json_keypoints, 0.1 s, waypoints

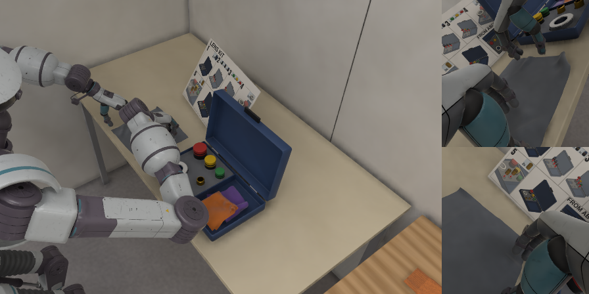R 670 106 49, 0 0 -100, 99 12 0, 61, tips 21 17 153, 30 99 154, 6 99 155. L 590 295 46, 7 -7 -100, -77 63 -9, 62, tips 21 -16 153, 30 -99 154, 6 -99 155. Base. Camera 71 -986 1263, 45 53 -72, 78 -63 2
{"right": {"points": [670.5, 106.1, 169.5, 630.0, 100.6, 49.5, 710.9, 110.6, 49.4], "thumb": [21.3, 17.1, 153.3], "index": [29.9, 98.9, 154.4], "middle": [5.7, 99.0, 154.6]}, "left": {"points": [581.7, 302.9, 165.3, 558.3, 321.1, 41.9, 621.6, 269.1, 49.7], "thumb": [21.2, -16.1, 153.4], "index": [30.0, -98.7, 154.4], "middle": [5.9, -99.0, 154.7]}, "base": [0.0, 0.0, 0.000]}

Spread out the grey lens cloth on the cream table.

{"right": {"points": [671.5, 105.9, 167.8, 630.7, 100.1, 47.9, 711.8, 110.7, 47.7], "thumb": [21.3, 16.8, 153.3], "index": [29.9, 99.1, 154.4], "middle": [5.8, 99.1, 154.5]}, "left": {"points": [588.4, 301.2, 166.7, 563.7, 319.1, 43.5, 629.7, 269.8, 50.9], "thumb": [21.3, -15.4, 153.3], "index": [30.0, -99.0, 154.4], "middle": [5.9, -99.1, 154.7]}, "base": [0.4, 0.2, 0.001]}
